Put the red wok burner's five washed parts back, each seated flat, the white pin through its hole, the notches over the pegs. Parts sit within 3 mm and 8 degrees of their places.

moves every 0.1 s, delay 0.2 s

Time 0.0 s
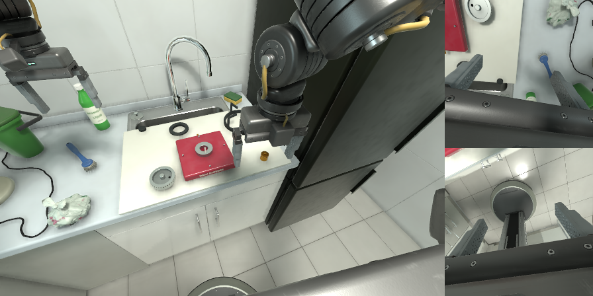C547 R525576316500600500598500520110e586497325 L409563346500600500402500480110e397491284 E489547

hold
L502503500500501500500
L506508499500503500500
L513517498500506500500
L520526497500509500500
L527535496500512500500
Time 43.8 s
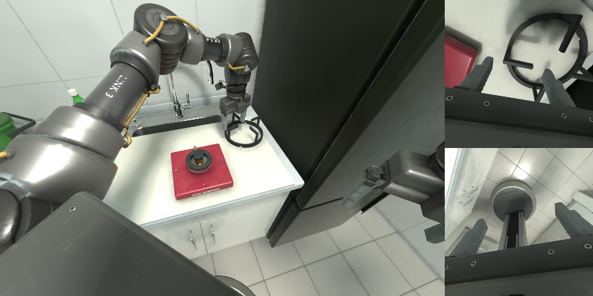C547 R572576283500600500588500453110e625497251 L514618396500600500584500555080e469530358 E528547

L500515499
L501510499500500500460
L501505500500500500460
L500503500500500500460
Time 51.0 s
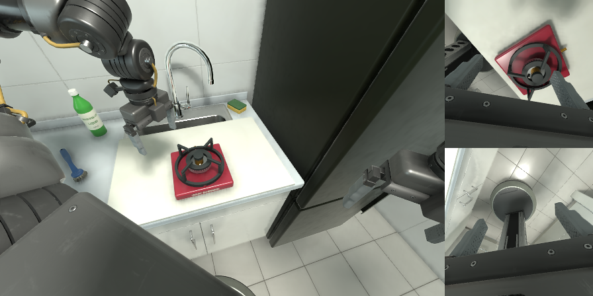C547 R572576283500600500588500453110e625497251 L456587344501600500549499587110e396509335 E528547

hold
hold
hold
hold
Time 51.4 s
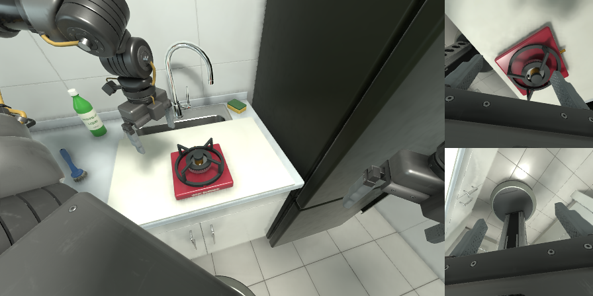C547 R572576283500600500588500453110e625497251 L456586344500600500549500587110e396509335 E528547

hold
hold
hold
hold
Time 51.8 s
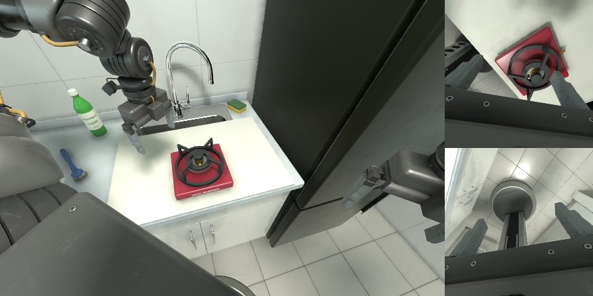C547 R572576283500600500588500453110e625497251 L456587344500600500549500587110e396509335 E528547

hold
hold
hold
hold
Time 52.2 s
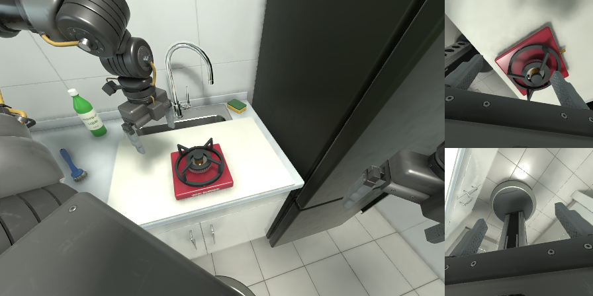C547 R572576283500600500588500453110e625497251 L456587344500600500549500587110e396509335 E528547

done
